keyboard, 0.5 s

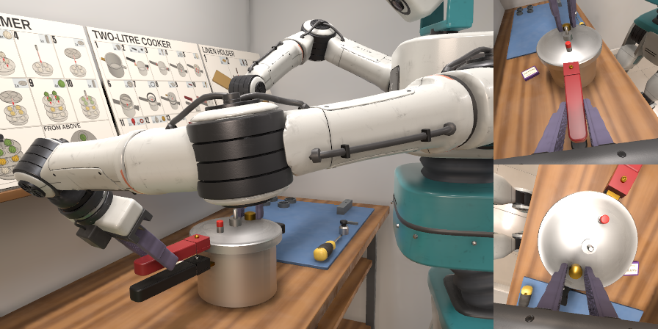R 0 253 901, 0 100 1, -95 0 31, 32. L -151 271 691, 41 71 57, 81 0 -59, 30. Base. Camera 412, 0 16 99, 100 3 0

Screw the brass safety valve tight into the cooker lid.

R> q56 L> x30
